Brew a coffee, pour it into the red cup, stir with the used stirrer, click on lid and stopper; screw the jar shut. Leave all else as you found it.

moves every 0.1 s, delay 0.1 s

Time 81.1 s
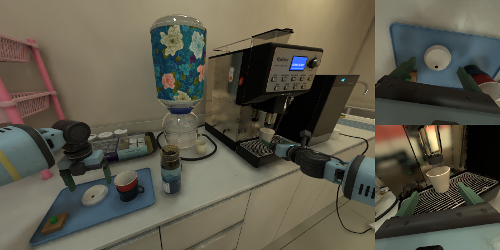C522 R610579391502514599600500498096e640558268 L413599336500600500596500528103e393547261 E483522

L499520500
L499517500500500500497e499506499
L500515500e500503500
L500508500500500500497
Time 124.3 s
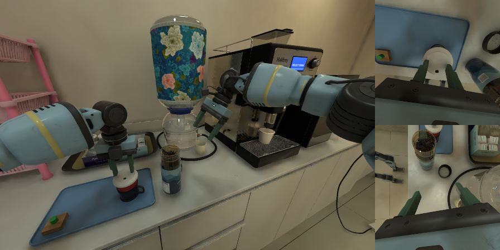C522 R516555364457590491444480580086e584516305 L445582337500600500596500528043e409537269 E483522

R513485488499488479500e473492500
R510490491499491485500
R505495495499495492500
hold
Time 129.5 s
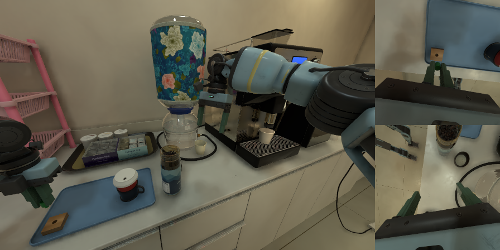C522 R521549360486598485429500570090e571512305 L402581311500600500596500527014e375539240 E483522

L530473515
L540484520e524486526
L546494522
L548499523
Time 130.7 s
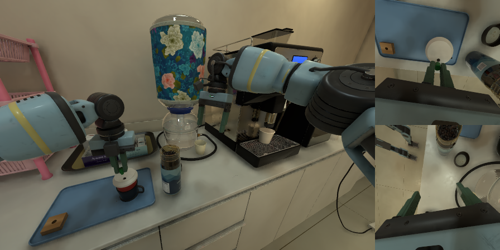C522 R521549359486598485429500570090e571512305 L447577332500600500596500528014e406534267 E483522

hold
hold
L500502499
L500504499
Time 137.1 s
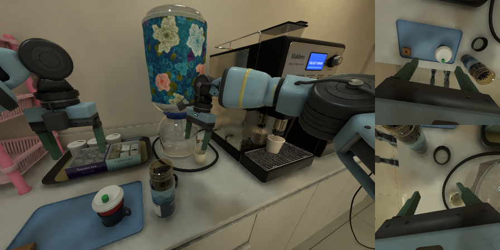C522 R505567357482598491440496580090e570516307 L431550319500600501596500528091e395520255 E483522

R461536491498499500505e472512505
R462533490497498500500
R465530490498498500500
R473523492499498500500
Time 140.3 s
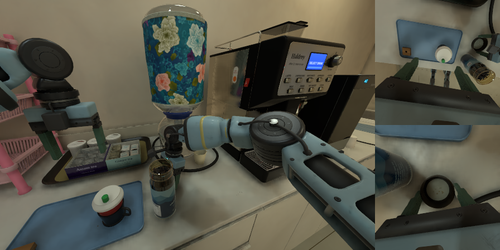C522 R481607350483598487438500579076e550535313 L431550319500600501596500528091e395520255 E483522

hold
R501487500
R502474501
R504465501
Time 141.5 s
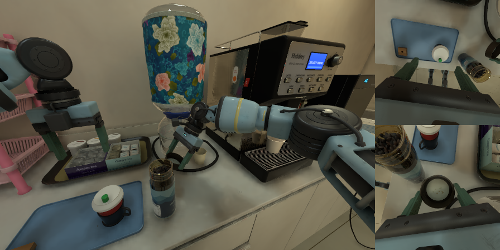C522 R488577351440575473438477575076e578534313 L437550320510599506596489526091e394522254 E483522

R513470490492496532500 L546501505512503476500
R511468484492496530500 L549498504514504473500e483521494
R509468480492496527500 L548495502514504472500
R506470478488497525500 L544492499514503471500
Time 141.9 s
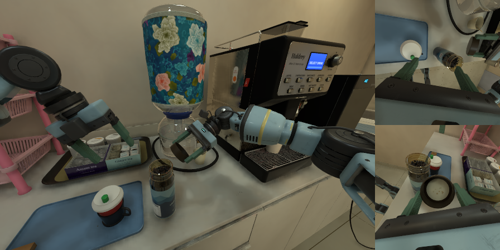C522 R494564344416539463448460576076e594546311 L457549321546586522586450514091e387531252 E483522

R504473478483497523500e519523493 L541491498514502471506
R503472475479497523500e515523494 L539488497513501471500
R503469472478497523500 L537486495512500471507
R503468470478497523500 L531482492512499472500
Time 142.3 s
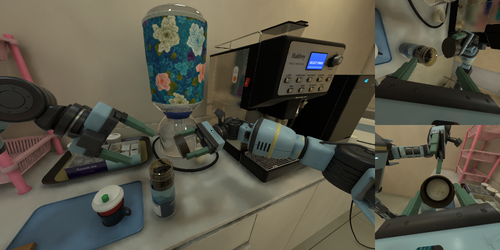C522 R496551334411497455458466584076e602556308 L474544320577553535557418500101e381545250 E483522

R503471470479497522500 L525483491511499474500
R502476474484498518500 L517485492509500479500
R501483481489498513500 L511490494507500485500
R500491490494499507500 L505494496504500492500
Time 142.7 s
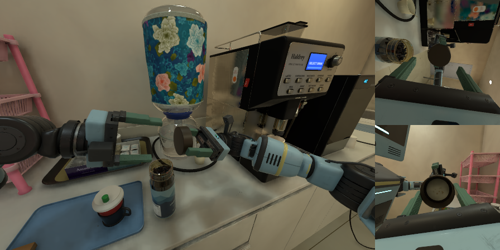C522 R496541324417465457463476590076e605565305 L482538317588524541531406489101e379554248 E483522

L501498499501500497500
L500500500
hold
hold
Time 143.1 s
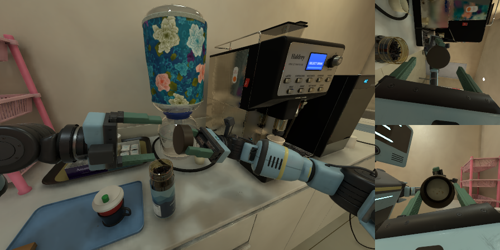C522 R496540322419460458463478590076e606567305 L483537316589519541526404488101e378557247 E483522

hold
L510502505e504495506
Re500496501 L519503509
L525504512
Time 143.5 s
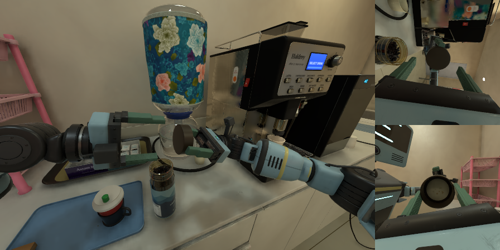C522 R496540322419461457463478590076e606566305 L487538318589519541526404488101e381555250 E483522

L525503512500500500497
L522505510
R500500500 L517503508500500500497
L514504507
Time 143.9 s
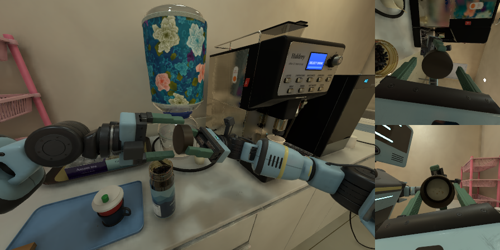C522 R496540322419461457463478590076e606566305 L496539322589519541526404488095e387554257 E483522

L513503506
L508501504
hold
hold
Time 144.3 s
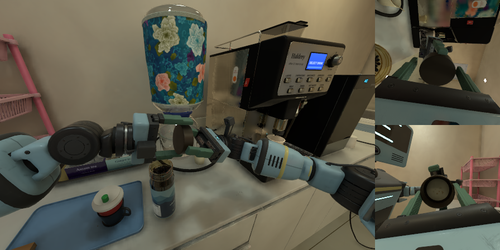C522 R496540322419461457463478590076e606566305 L500540324589520541526404488095e390553259 E483522

L499500499500500500460
L500500500500500500460
L500500500500500500460
L500500500500500500460
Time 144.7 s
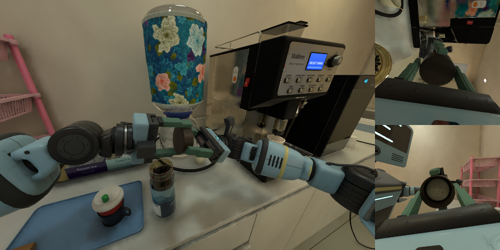C522 R496540322419461457463478590076e606566305 L500540324589519541526404488076e390553259 E483522

L500501500500500500490
L500501500500500500490
L500501500500500500490
hold
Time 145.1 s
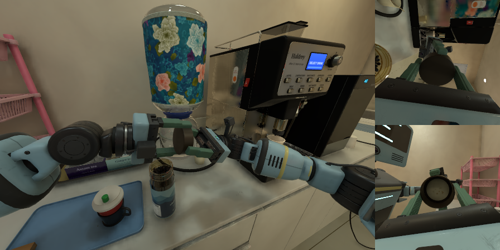C522 R496540322418461457463478590076e606566305 L500540324589519541526404488076e390553259 E483522

hold
hold
hold
R500499500500500500524
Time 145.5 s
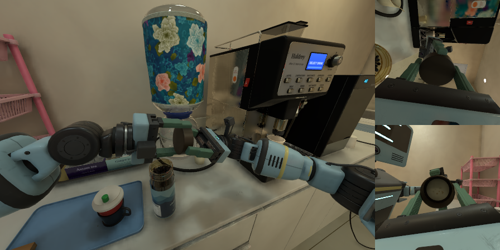C522 R496540322418461457463478590076e606566305 L500540324589519541526404488076e390553259 E483522

hold
hold
hold
hold
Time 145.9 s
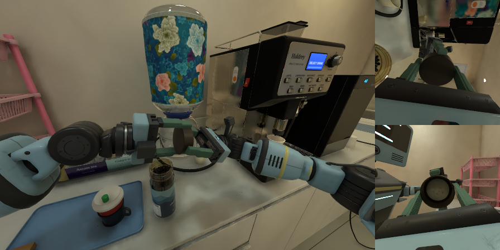C522 R496540322418461457463478590076e606566305 L500540324589519541526404488076e390553259 E483522

hold
hold
L500499500
R505503503500500500503
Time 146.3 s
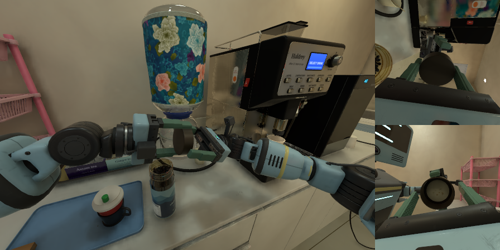C522 R497539322418461457463478590100e606566305 L500540324589519541526404488076e390553259 E483522

R514508508
R518511512
R516512513499500499500
R509514514499499494500 L495500498
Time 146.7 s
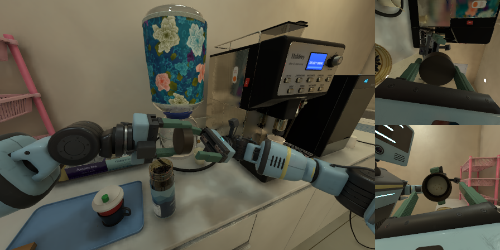C522 R502543326418461457463478590103e608567303 L500540324589519541526404488076e390553259 E483522

R502516515500499486500 L487500495
R494521513500499481503 L480502495497498504500
R488530509499499480500 L479505497492496512500e490477490
R486541503500502479504e496488504 L477510501485494521500e498460494
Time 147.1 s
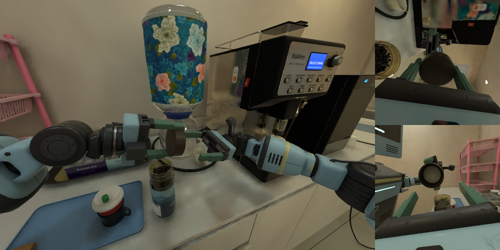C522 R502551332413478456458487590106e608563304 L494541322587525542531405491076e387553256 E483522

R487550498502506478500e503489499 L470516504479492529500e505452499
R490553495503509479500e508492496 L466517502478491530500e511454501
R492554493503510481500e508495495 L466515498480492527500e514462500
R493545493503508484500 L471511494482495525500
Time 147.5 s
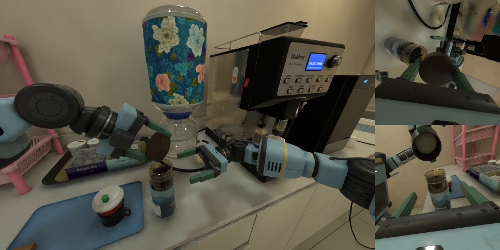C522 R497573331407507465465498594107e608560304 L481548323564567537564427522076e388536255 E483522

R495532494502506489500 L476508492484497525500
R498519496501503494500 L477509490483499528500
R500509498501501497500 L474509488481500532500
L475506487481501530500
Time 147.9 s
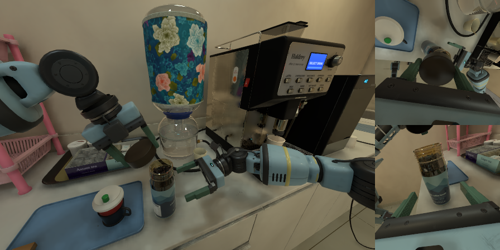C522 R495585328406522472471500596107e610559303 L468552319524596515587472541076e401520259 E483522

R500500500500500500500 L479504488485500524500e528482507
L486503492491500515500
hold
hold
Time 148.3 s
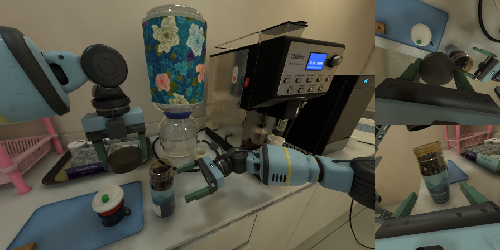C522 R495585328406522472472500596107e609559303 L462553315500600500590500543076e409515261 E483522

L500500500500500500500
hold
R495501498
R487503495
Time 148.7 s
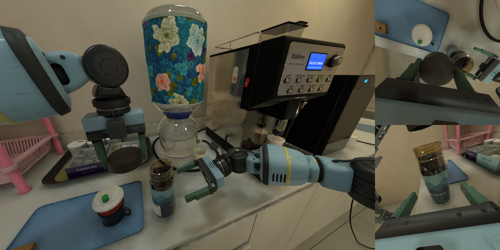C522 R495585328406522472472500596107e610559303 L462553315500600500590500543076e409515261 E483522

R480504492
R476505490
R476504491500500500497
R479503493
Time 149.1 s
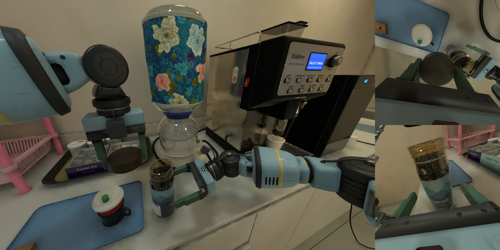C522 R484587324407522472471500596104e603561307 L462553315500600500590500543076e409515261 E483522

R483502494500500500490
R486501495e490497505
R490500497
R495500499
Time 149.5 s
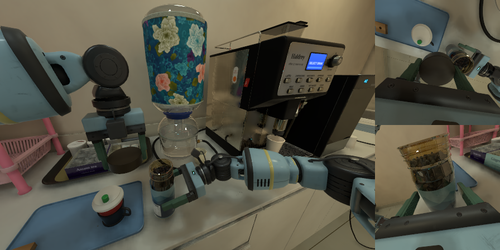C522 R478588322407522472471500596094e599560309 L462553315500600500590500543076e409515261 E483522

hold
hold
R500500500500501500460
R500500500500501500460
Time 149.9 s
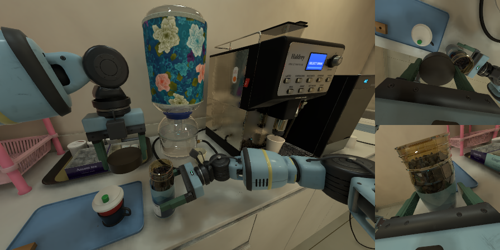C522 R478588322406522472472500596089e599560309 L462553315500600500590500543076e409515261 E483522

R500500500500500500460 L500500500
R500500499500499500460
R500500499500500500490
R500500500500500500490
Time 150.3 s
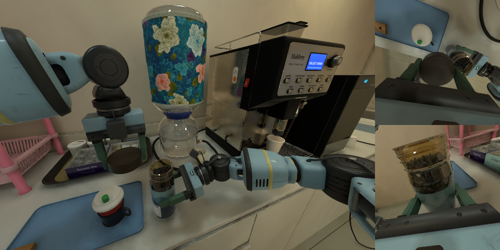C522 R478588322406522472472500596074e599560309 L462553315500600500590500543076e409515261 E483522

R500500500500500500490
hold
hold
hold
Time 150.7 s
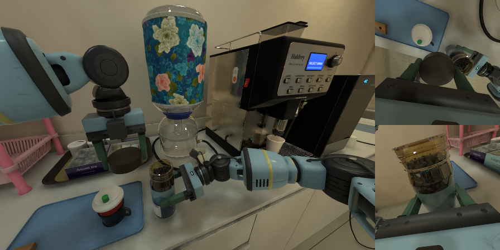C522 R478588322406522473472500596074e599560309 L462553315500600500590500543076e409515261 E483522

hold
hold
hold
hold
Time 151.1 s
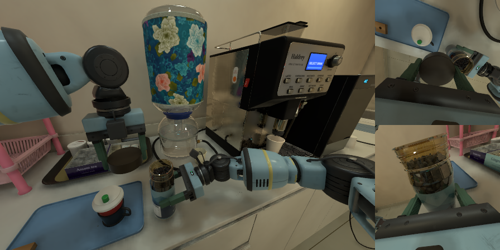C522 R478588322406522473472500596074e599560309 L462553315500600500590500543076e409515261 E483522

hold
L510503504
L520506508
L528508512
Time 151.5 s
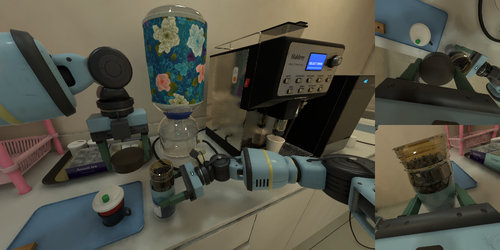C522 R478588322406522473472500596074e599560309 L466554317500600500590500543076e412516263 E483522

L530508513
L529509512
L525510511
L517510508e517502506
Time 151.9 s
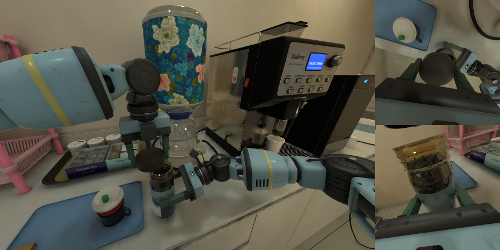C522 R478588322406522473472500596074e599560309 L478558322500600500590500543076e424519269 E483522

L510510504
L504510501
L502512501
L500512501
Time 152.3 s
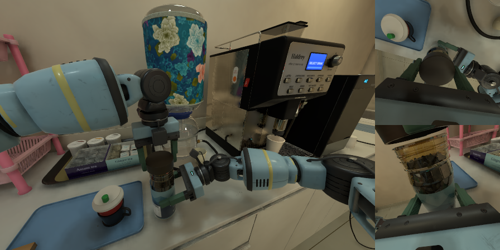C522 R478588322406522473472500596074e599560309 L481563323500600500590499543076e426520270 E483522

L500511500
L500506499
hold
R501500500
